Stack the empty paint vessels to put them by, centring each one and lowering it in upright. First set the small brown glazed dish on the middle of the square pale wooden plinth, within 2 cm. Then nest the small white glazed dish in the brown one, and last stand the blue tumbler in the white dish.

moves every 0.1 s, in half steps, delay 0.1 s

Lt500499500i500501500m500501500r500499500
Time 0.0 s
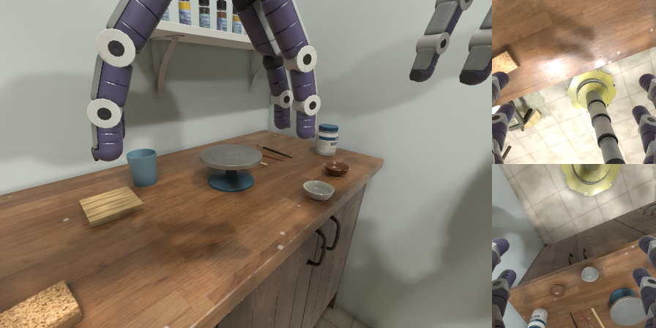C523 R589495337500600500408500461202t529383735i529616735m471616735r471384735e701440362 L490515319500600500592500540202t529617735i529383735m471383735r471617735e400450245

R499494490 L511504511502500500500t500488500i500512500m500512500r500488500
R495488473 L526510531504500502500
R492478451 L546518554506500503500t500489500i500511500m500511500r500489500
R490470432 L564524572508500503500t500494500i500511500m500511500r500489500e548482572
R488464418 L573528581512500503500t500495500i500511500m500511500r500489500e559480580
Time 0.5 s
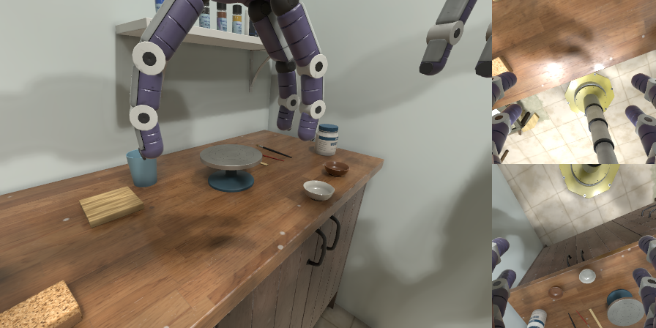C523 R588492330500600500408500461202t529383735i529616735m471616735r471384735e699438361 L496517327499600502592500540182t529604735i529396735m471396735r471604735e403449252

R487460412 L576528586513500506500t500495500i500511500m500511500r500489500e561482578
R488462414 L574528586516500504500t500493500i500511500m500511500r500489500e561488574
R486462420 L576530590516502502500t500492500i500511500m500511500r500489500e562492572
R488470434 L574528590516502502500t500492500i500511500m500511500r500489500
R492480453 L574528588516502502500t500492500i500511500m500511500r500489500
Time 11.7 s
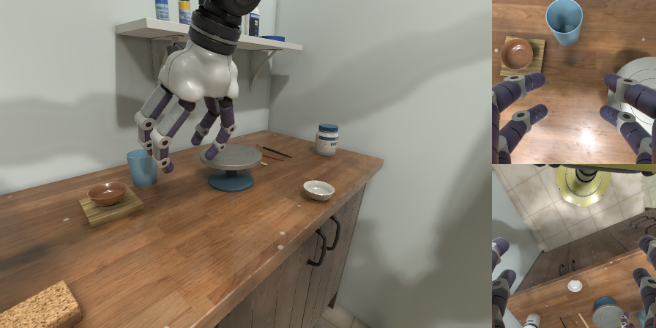C523 R584480304500600500408500461202t529383735i529616735m471616735r471384735e689423352 L467543376468591524566503575092t529559734i529441735m471441735r471558734e414448268

L609492515497500496500e559486558
L607494515497502496500e562488556
L611498516497502494500e564492554
L611502518e566496554
L607506515499500494500e564500552
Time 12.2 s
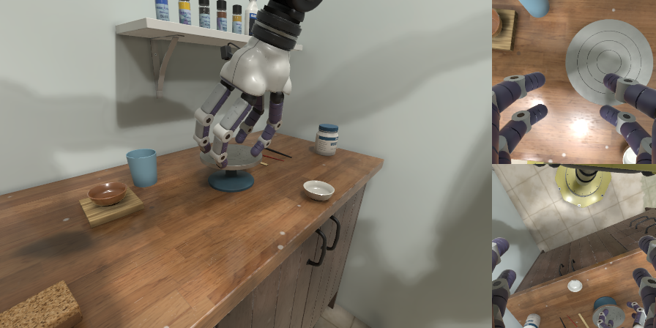C523 R584480304500600500408500461202t529383735i529616735m471616735r471384735e689422352 L496542380470593521566504575092t529559734i529441735m471441735r471558734e431445284

L607510515499502494500e565500548
L605514515499502494500
L607518515499502494500
L607522515501502494500
L603526515501502494500
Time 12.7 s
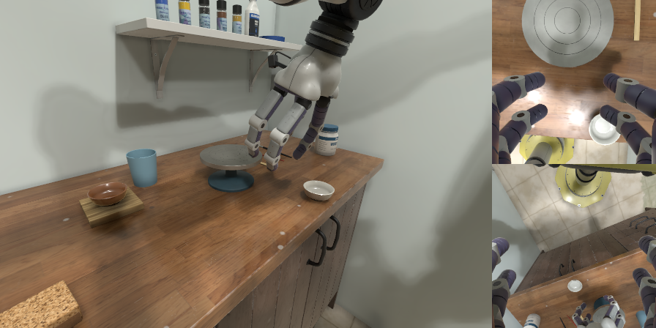C523 R584480304500600500408500461202t529383735i529616735m471616735r471384735e689422352 L524545384473595519566503575092t529559734i529441735m471441735r471558734e450445298

L599536514501502494500
L587542515501502494500
L561546510503502494500e535522524
L532542504503502494500e511516511
L508526503
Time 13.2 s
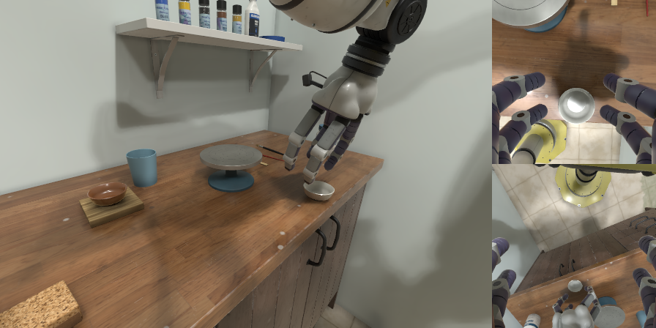C523 R584480304500600500408500461202t529383735i529616735m471616735r471384735e689422352 L545555387476595518566502575092t529559734i529441735m471441735r471558734e467451308

hold
hold
hold
L498514498500500498500
L498530500500498498500
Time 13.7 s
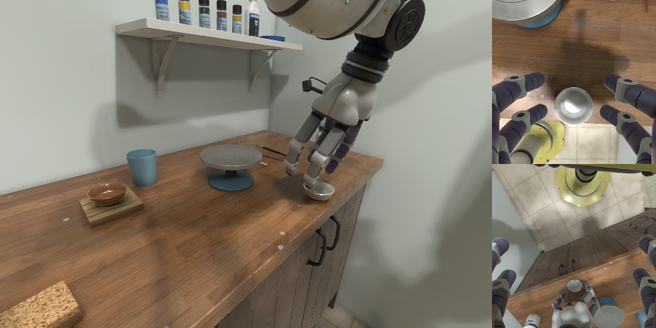C523 R584480304500600500408500461202t529383735i529616735m471616735r471384735e689423352 L546557387478596519567500575092t529559734i529441735m471441735r471558734e467452309

L498540500
L500536500t500494500i500506500m500506500r500494500
L502530500t500488500i500512500m500512500r500488500
L500524500t500488500i500512500m500512500r500488500
L500514500t500498499i500504499m500504499r500497499
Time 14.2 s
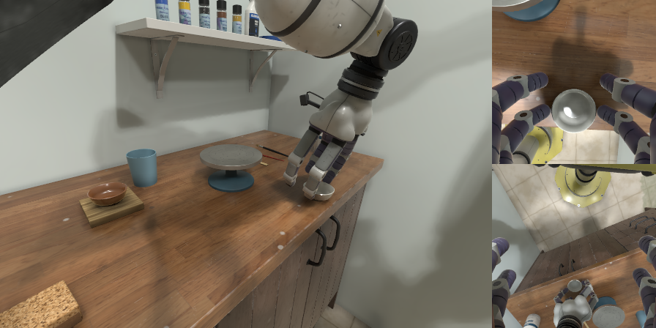C523 R584480304500600500408500461202t529383735i529616735m471616735r471384735e689423352 L546566387479596519566500575077t529551735i529449735m471448735r471552735e466457311

Lt500498499i500505498m500506498r500494499
Lt500498499i500505498m500507498r500493498
Lt500495500i500507499m500508499r500491499
Lm500508499
Lt500498500
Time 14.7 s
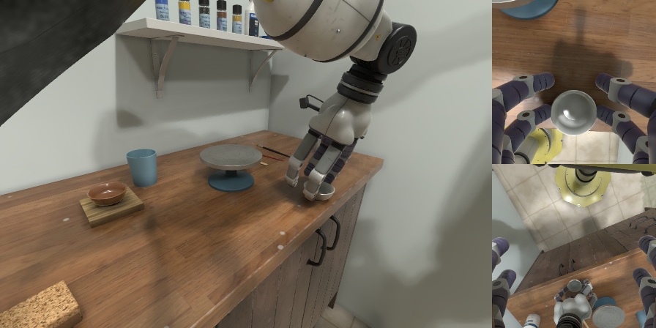C523 R584480304500600500408500461202t529383735i529616735m471616735r471384735e689423352 L546567387479596519566500575062t529545734i529457733m471451734r471549734e466458311

hold
L500496500
L500478500
L496454498
L479434487
L457430475500498500500
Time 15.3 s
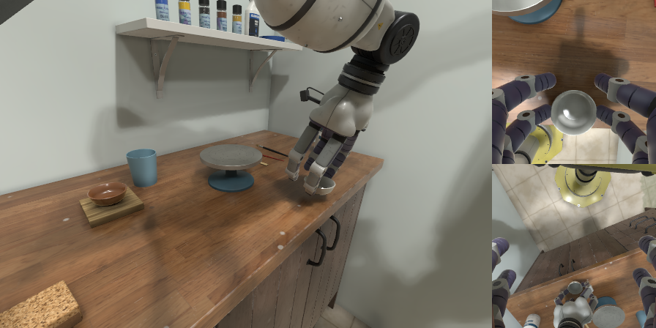C523 R584480304500600500408500461202t529383735i529616735m471616735r471384735e689423352 L544559386479596520566500575059t529544734i529459733m471451734r471549734e464454309

L426448461500496500500
L406472448498496500500e416472445
L394488447498496500500
L389490452496494501500
L388490460
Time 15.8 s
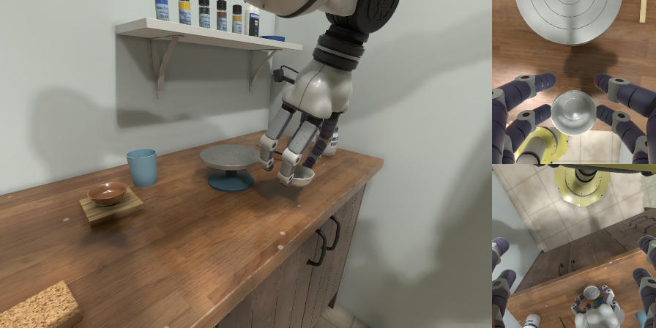C523 R584480304500600500408500461202t529383735i529616735m471616735r471384735e689423352 L524551375479595521564498576059t529544734i529459733m471451734r471549734e447448297

L387488470496496501500
L384488478496496501500e425500438
L381486485e431502439
L384484496496496501500e439506442
L383484504498496502500e442510445
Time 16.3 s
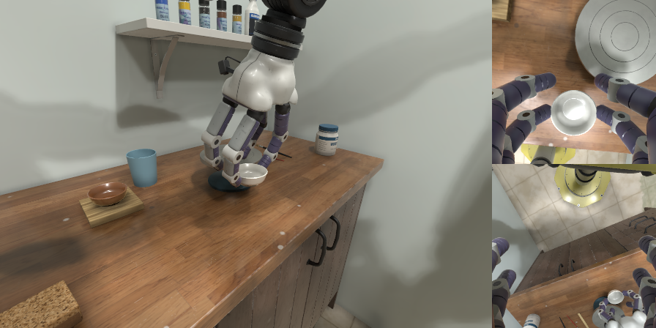C523 R584480304500600500408500461202t529383735i529616735m471616735r471384735e689423352 L495548369478596519563498578059t529544734i529459733m471451734r471549734e425448281

L382486508e448512447
L382488510e454512450
L384490508500496504500
L380490506
L383492502
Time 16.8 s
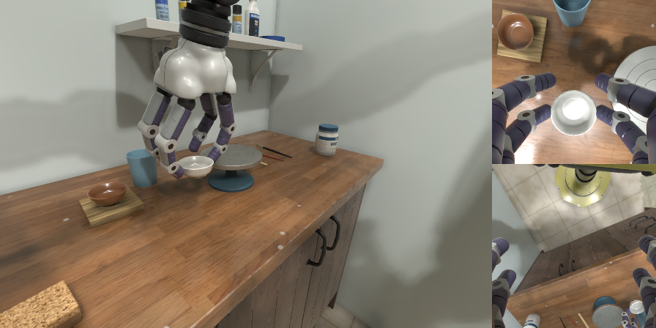C523 R584480304500600500408500461202t529383735i529616735m471616735r471384735e689423352 L465544371478596518561499579059t529544734i529459733m471451734r471549734e411452266

L381494500e460516449
L383498498e464514449
L381498498e466516449
L384504494e466522449
L392510493e471522456
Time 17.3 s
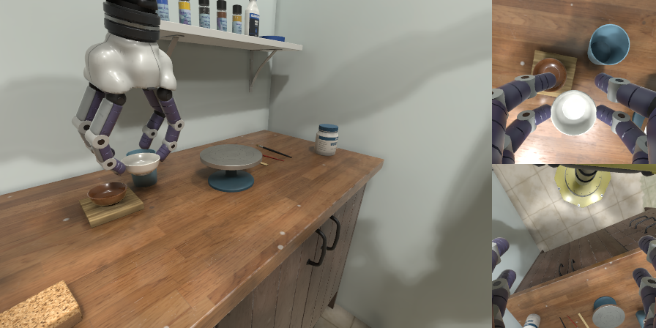C523 R584480304500600500408500461202t529383735i529616735m471616735r471384735e689423352 L435543371478596518561500579059t529544734i529459733m471451734r471549734e400457252

L422522494
L452532496
L482524500
L496510500
hold
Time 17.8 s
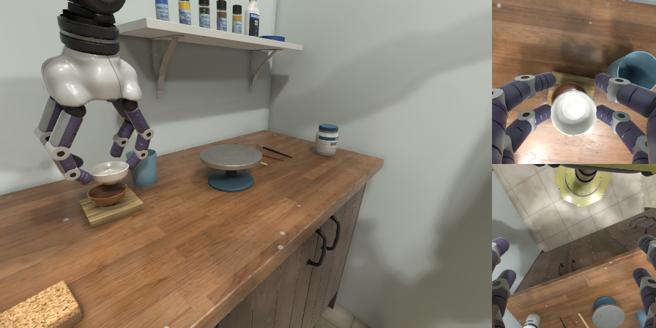C523 R584480304500600500408500461202t529383735i529616735m471616735r471384735e689423352 L420549370478596518561499579059t529544734i529459733m471451734r471549734e395463245

hold
hold
L490516499
L480532498
L480546498
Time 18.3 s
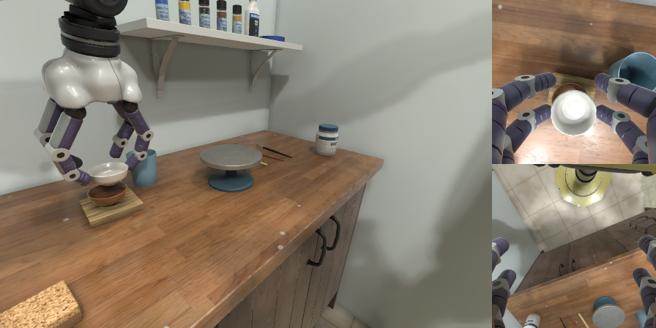C523 R584480304500600500408500461202t529383735i529616735m471616735r471384735e689423352 L419550369476596518560500580059t529544734i529459733m471451734r471549734e395463245

L490546501
L500536500500500500500
L502520500
L500510498t500503500i500496500m500504499r500496499
Lt500508501i500490501m500498500r500502500
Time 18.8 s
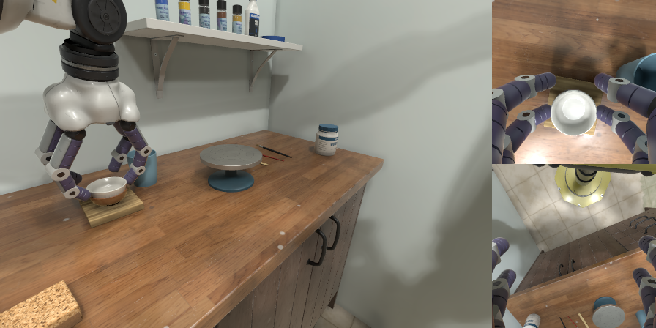C523 R584480304500600500408500461202t529383735i529616735m471616735r471384735e689423352 L417559369476596518560500580059t529544734i529459733m471451734r471549734e393467245

Lt500511501i500486501m500494500r500506500
Lm500493500r500506500
Lr500506500
Lr500503500
Lr500501500
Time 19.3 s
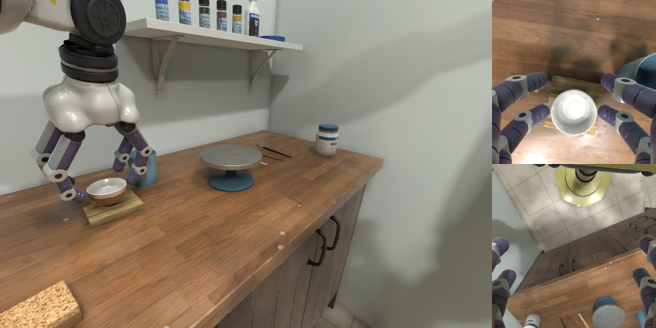C523 R584480304500600500408500461202t529383735i529616735m471616735r471384735e689423352 L417559369477596518560500580084t529555735i529445734m471445734r471556734e393468245

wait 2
L500478500t500498500i500502500m500502500r500498500e506484503
L500454502t500495500i500506500m500506500r500493500
L503426508502508502500t500498500i500502500m500502500r500498500
L506418517505518507500t500495499i500506499m500506499r500494499
L512432548507524511500t500501500i500498500m500499500r500501500
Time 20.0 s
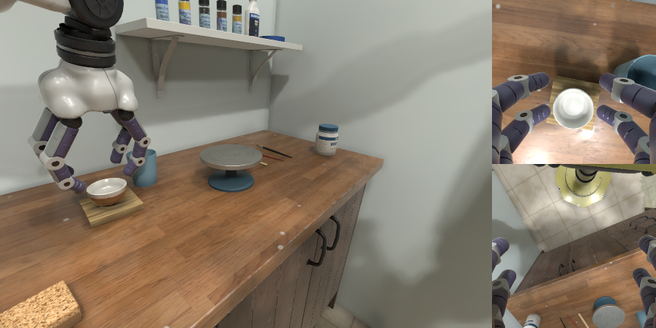C523 R584480304500600500408500461202t529383735i529616735m471616735r471384735e689423352 L417551370477595519562500578078t529552735i529449734m471448734r471552734e394464244

L521456575509524511500e527476542
L533470593509526511500i500497501m500498501e532478552
L539474589511526511500
L542482582513526510500
L540496571513524508500
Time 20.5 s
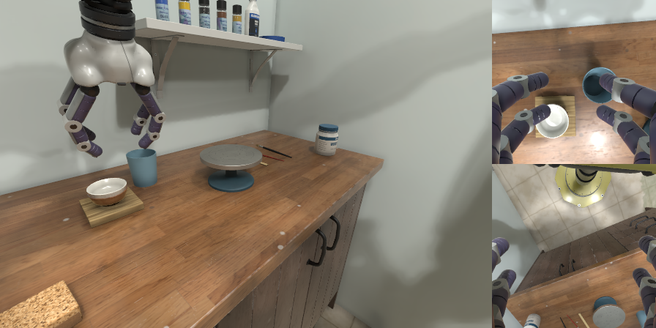C523 R584480304500600500408500461202t529383735i529616735m471616735r471384735e689423352 L423539388474592530578501563080t529553735i529447734m471447734r471552734e400459253

L525518545514518504500
L510532519512514501500
L502526502508508501500
L500512500
hold
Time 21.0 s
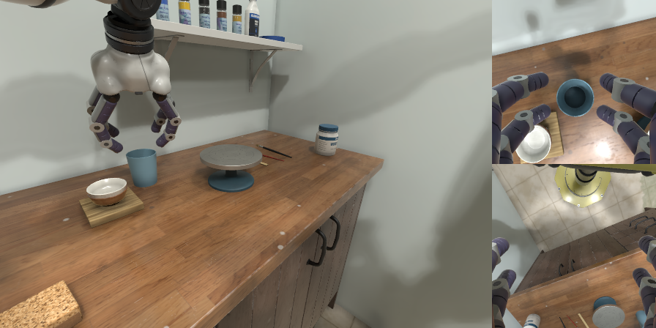C523 R584480304500600500408500461202t529383735i529616735m471616735r471384735e689423352 L429542398475588541586501551080t529553735i529447734m471447735r471553734e401462257

hold
L500520498
L500538500
L502556500502502500500e494516499
L502558500
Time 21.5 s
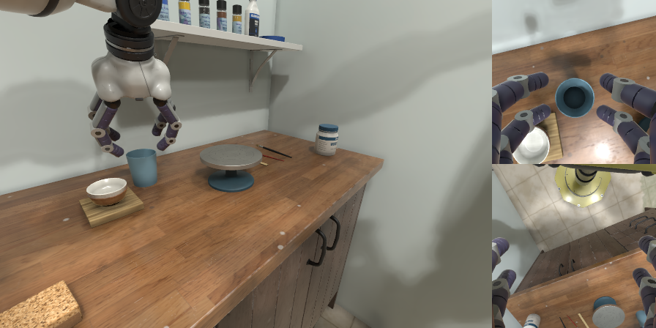C523 R584480304500600500408500461202t529383735i529616735m471616735r471384735e689423352 L429545398476588541586500551080t529553735i529447734m471447735r471553734e400463257

L502556498
L500550500500500498500t500494500i500506500m500506500r500494500
L500542500t500488500i500512500m500512500r500488500
L500530500t500488500i500512500m500512500
L500514500t500489500i500512500m500512500r500488500
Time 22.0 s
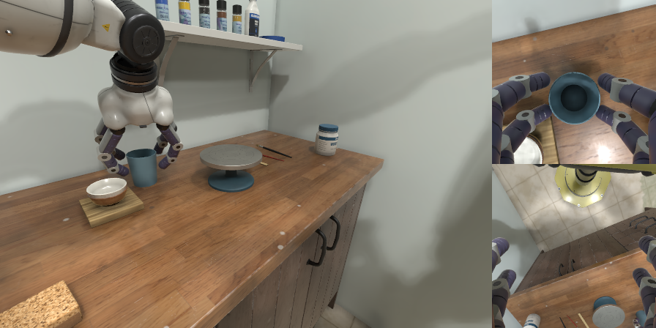C523 R584480304500600500408500461202t529383735i529616735m471616735r471384735e689423352 L429559398476588542586500550070t529547735i529452735m471452735r471548734e399468258

Lt500498499i500503499m500503499r500497499
Lt500494498i500508498m500508498r500493498
Lt500490497i500514496m500513496r500488496
Lt500489497i500515496m500515496r500485496
hold
L502496500r500487497
L500480500
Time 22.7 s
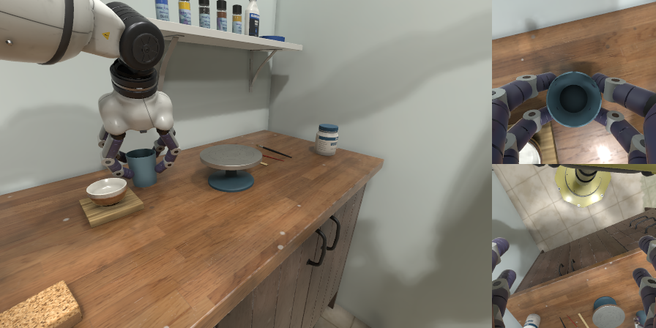C523 R584480304500600500408500461202t529383735i529616735m471616735r471384735e689423352 L429561398476588542587499550052t530538734i529461734m471461734r471538733e399469258

L500458498500500502500
L497432492e505466491
L492418481
L480428451498498500500
L472450420
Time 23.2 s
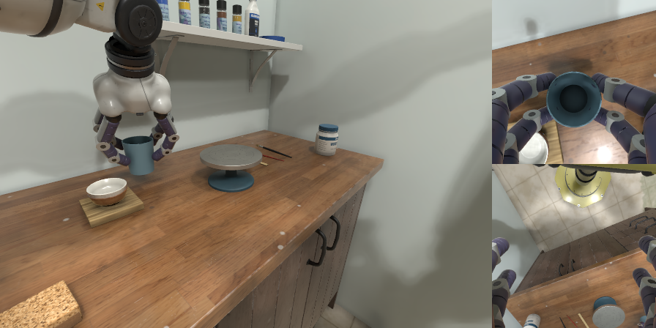C523 R584480304500600500408500461202t529383735i529616735m471616735r471384735e689422352 L428548397476587542587500550052t530538734i529461734m471461734r471538733e399464255

L468464401
L474466398e465498407
L486464402498498500500e472498414
L493468408e479500427
L496496433e486506452
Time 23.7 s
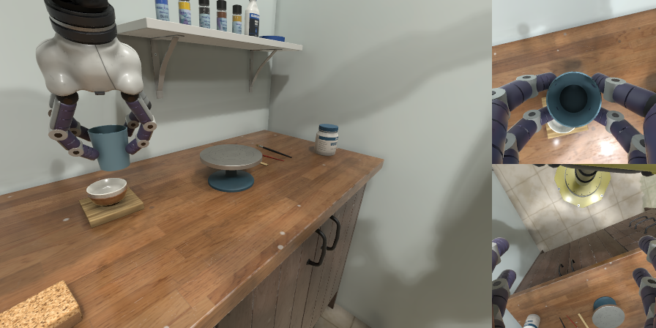C523 R584480304500600500408500461202t529383735i529616735m471616735r471384735e689423352 L422537374475587543586499550052t530538734i529461734m471461734r471538733e390463232

L496522465
L497528488
hold
hold
hold
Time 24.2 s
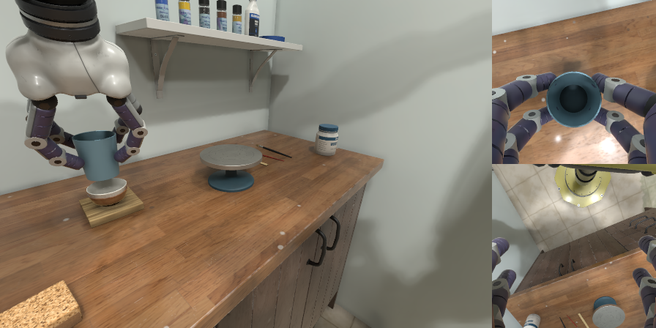C523 R584480304500600500408500461202t529383735i529616735m471616735r471384735e689423352 L422539365475587542586500551052t530538734i529461734m471461734r471538733e387465225

L500520502498498500500
L500540504
L500548502
L500542500
L500530498
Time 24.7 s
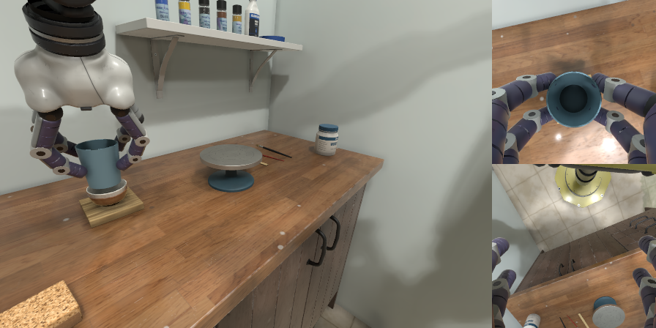C523 R584480304500600500408500461202t529383735i529616735m471616735r471384735e689423352 L422546365475588540585501552052t530538734i529461734m471461734r471538733e387468227

L500522498t500493499i500511498m500510498r500490498
L500510500t500498499i500504499m500504499r500497499
Lt500501500i500499500m500499500r500501500
Lt500503500i500497500m500497500r500503500
Lt500505500i500495500m500495500r500505500
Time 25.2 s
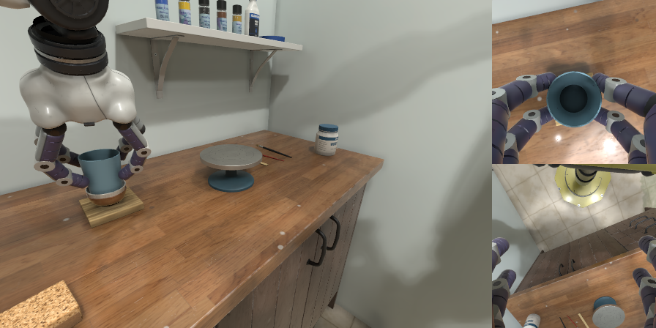C523 R584480304500600500408500461202t529383735i529616735m471616735r471384735e689423352 L422549365475588541586501552055t530540734i529460734m471460734r471540734e387469227

Lt500508500i500492500m500492500r500508500
Li500494500
Lr500504501
hold
Lm500500501
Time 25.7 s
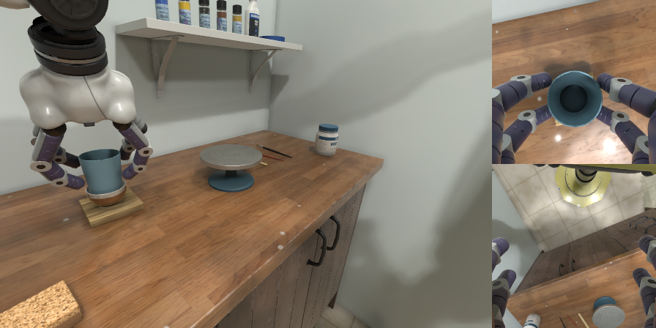C523 R584480304500600500408500461202t529383735i529616735m471616735r471384735e689423352 L422550365475588541586501552070t530548734i529452734m471452735r471548735e387469227

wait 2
L500478500t500509501i500491501m500491500r500509500e502488496
L500454500e505478495
L502424500e507470495
L502412496t500502500i500497500e508470497
L508406485e507468489
L516414466e505472478
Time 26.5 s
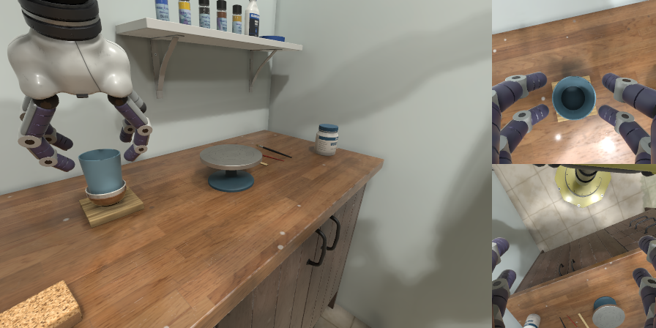C523 R584480304500600500408500461202t529383735i529616735m471616735r471384735e689423352 L422534364475588541586500551088t530557735i529444735m471443735r471556735e388463225

L527430447e500480468
L532448433e496488463
L529470443e497492471
L519480460e498494480
L511492479
